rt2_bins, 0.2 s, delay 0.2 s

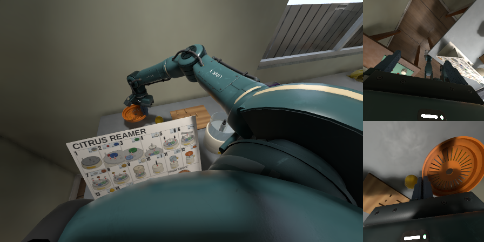R 598 -234 895, 0 2 -100, 84 54 1, 3. L 505 314 1252, 0 0 -100, 0 -100 0, 110. Base. Head -42 48. Camera 88 -53 1384, 50 -45 -74, -67 -74 0

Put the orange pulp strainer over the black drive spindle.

0 128 128 128 128 128 128 254 128 128 128 128 128 128 0 128 128 128 128 128
